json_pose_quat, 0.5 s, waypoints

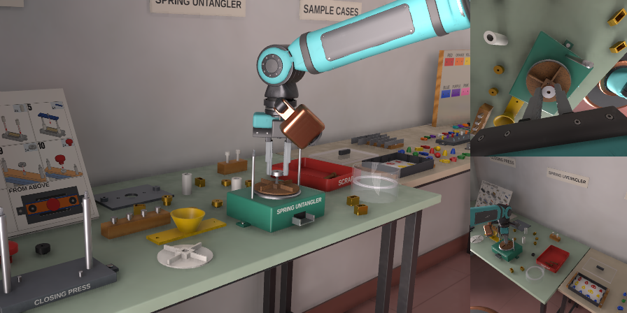R 544 128 107, 0 1 -100, -73 -68 0, 24. Camera -207 982 396, 70 -68 -23, -69 -72 2
{"arm": {"position": [0.544, 0.128, 0.107], "rotation": [0.002, -0.916, 0.401, 0.002], "gripper": 0.024}}

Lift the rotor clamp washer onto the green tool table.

{"arm": {"position": [0.500, 0.198, 0.187], "rotation": [0.000, -0.896, 0.445, 0.001], "gripper": 0.018}}
